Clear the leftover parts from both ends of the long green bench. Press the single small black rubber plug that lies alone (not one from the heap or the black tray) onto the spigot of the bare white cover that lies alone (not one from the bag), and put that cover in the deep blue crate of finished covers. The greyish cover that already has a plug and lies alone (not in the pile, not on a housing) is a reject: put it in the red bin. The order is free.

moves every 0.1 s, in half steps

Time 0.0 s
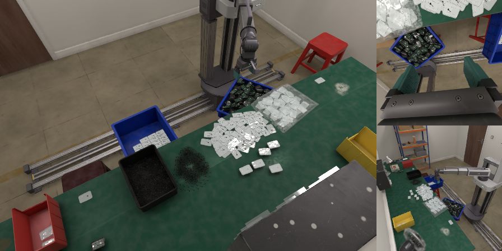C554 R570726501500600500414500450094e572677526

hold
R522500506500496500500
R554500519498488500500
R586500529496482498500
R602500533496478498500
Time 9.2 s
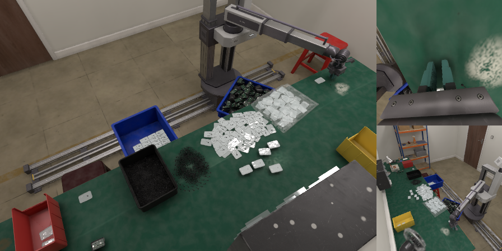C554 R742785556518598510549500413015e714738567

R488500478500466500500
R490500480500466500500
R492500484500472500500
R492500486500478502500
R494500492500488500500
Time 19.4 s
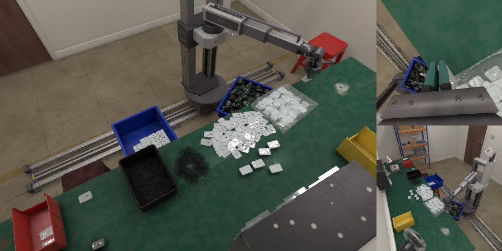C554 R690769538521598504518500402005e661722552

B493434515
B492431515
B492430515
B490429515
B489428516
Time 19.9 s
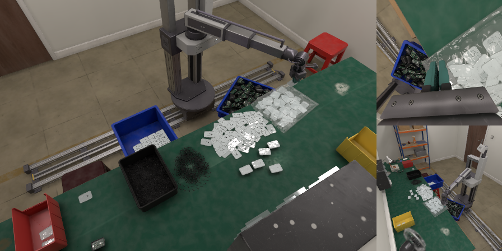C554 R664770529520598505524500403005e633722542

B489428516
B488428516
B487430515
B486432515
B486434515
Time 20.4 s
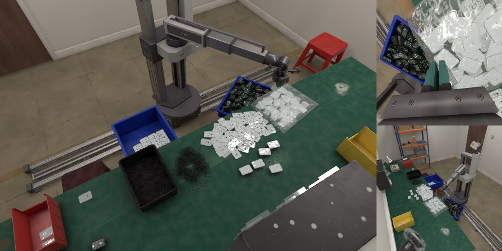C554 R635769521520598506529500404005e604722531

B486437514
B485438513
B486441513
B486445513
B486448512
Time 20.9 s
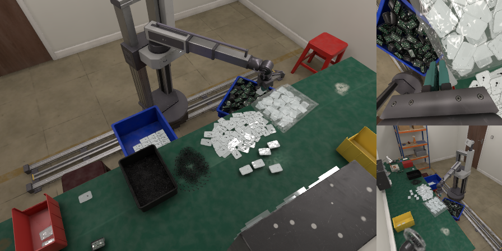C554 R611770513520598507534500406005e579722522

B487453510
B487457509
B489462509
B490467508
B491473506
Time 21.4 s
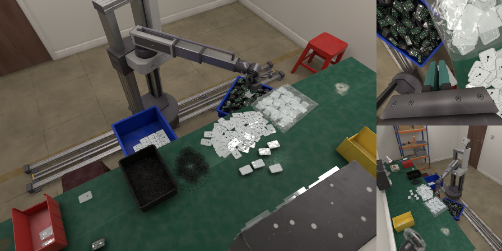C554 R593769508519598508538500407005e561722516

B493478505
B495483504
B496488503
B498493501
hold
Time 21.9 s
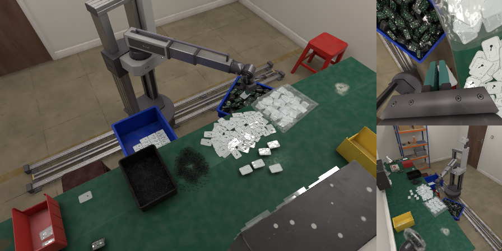C554 R586769506519598508539500408005e555722514

B498496501
B496490503
B495484504
B493478505
B491473506
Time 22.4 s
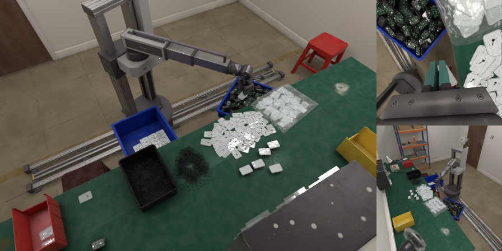C554 R582769505519598508540500408005e550722512

B489468508
B488464509
B486460510
B483456511
B481451512
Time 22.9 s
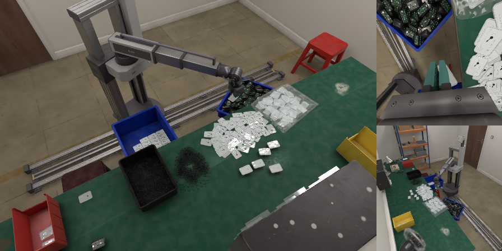C554 R565769501519598509543500410005e533722507

B480448512
B479445513
B477443514
B474440515
B473438515
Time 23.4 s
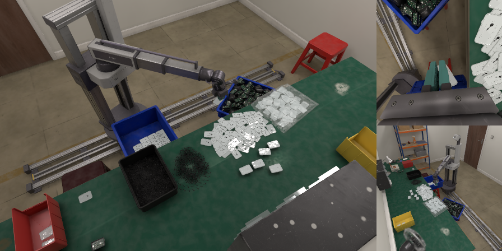C554 R540769495518598510548500412005e507722499

B472435516
B470435517
B468435517
B469435516
B468435516
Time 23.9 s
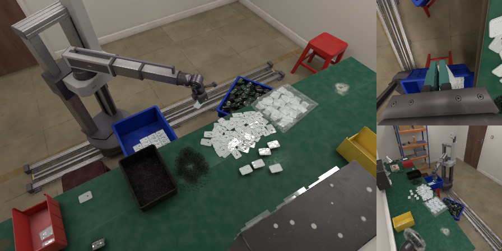C554 R509769488518598511553500415005e476722490

B466437516
B466438516
B467440516
B467441516
B467443515
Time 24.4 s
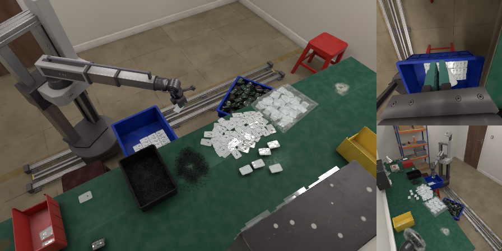C554 R478769482517598512558500419005e445722482

B467447514
B469450513
B471454512
B472457512
B474461511
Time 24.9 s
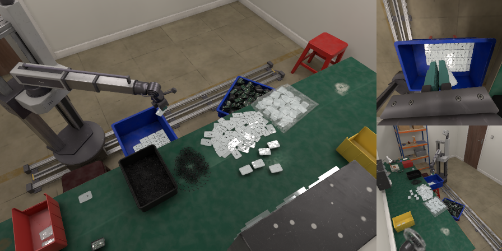C554 R452769476516598513562500422005e419722475

B476465510
B480470508
B482474507
B484478506
B487482505
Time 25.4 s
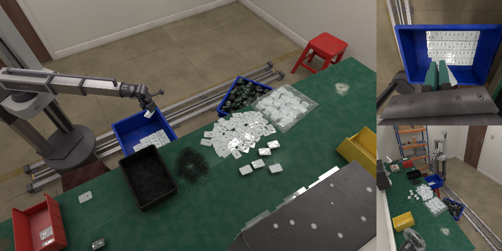C554 R435769473516598514565500424005e403722471

B491487504
B495493502
B498497501
hold
hold
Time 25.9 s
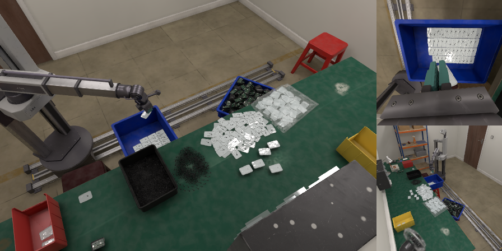C554 R432769472516598514565500424005e399722470

hold
hold
R464500474
R437500451
R447498459
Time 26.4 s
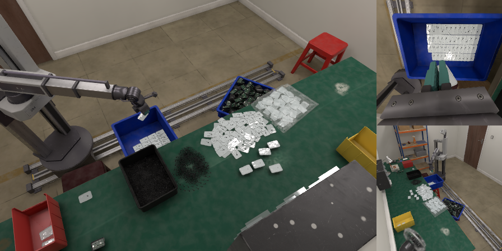C554 R425769467516598514565500424005e393722465

R480500484
hold
hold
hold
R500502502
R500506502
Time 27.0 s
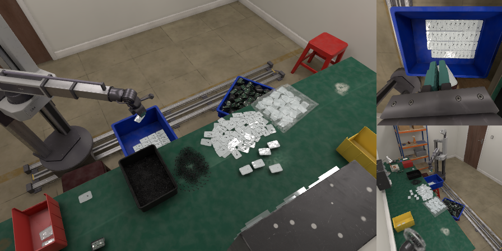C554 R423769466516598514565500424005e390722464

R500514500e500514500
R500524500e500524500
R500532500e500532500
R500538500e500538500
R500544500e502542500
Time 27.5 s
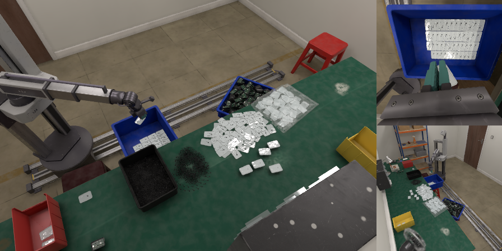C554 R423776466516598514565500424005e390728464

R500552500e502546502
R500560500e504546502
R500562500e504546502
R500558500e502546500
R500558500e502546500
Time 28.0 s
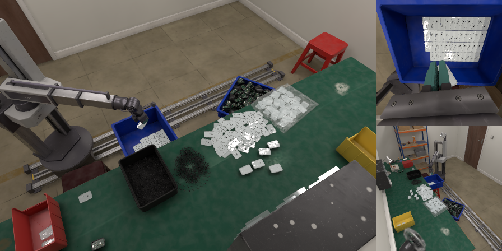C554 R423788466515598513565500424005e391741464

R500558500e500546500
R502560500e502546500
R500560500e502546500
R500560500e500546500
R500560500e500546500
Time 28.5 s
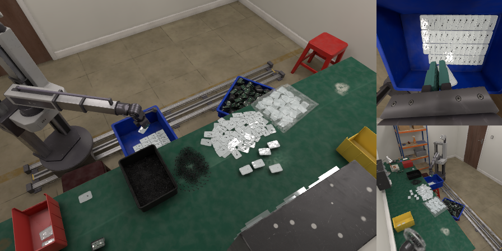C554 R423801466515598513565500424005e391753464

R500560500e500546500
R500560500e500546500
R500556500e500546500
R500558500e500546500
R500558500e500546500
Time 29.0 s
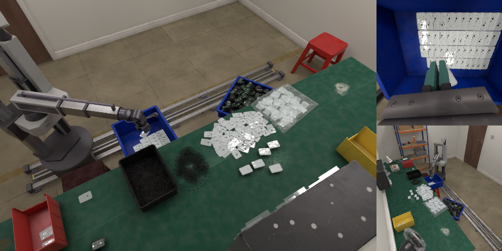C554 R423813466515598513565500424005e391766464

R500558500e500546500
R500558500e500546500
R500558500e500546500
R500560500e502546500
R500558500e500546500
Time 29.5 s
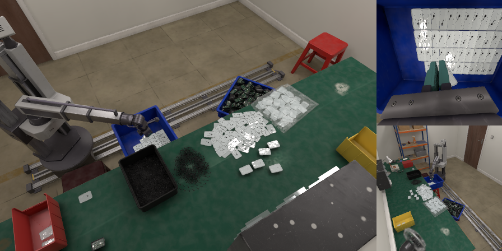C554 R423826466515598513565500424005e391778464

R500558500e500546500
R500558500e500546500
R500558500e500546500
R500558500e500546500
R500558500e500546500
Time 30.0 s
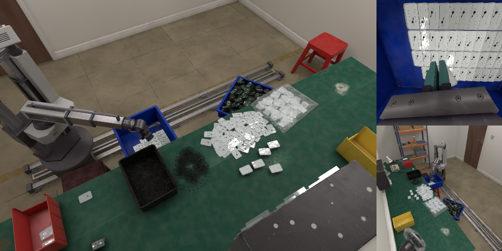C554 R423837466515598513565500424005e391791464

R500558500e500546500
R500558500e500546500
R500554500e500546500
R500546500e498546498
R500534500e498536498
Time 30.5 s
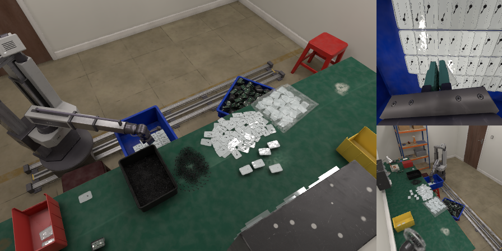C554 R423851466516598514565500424005e390803464

R500522500e500522500
R500510500e500510500
hold
hold
R500500500
R500508500e500508500
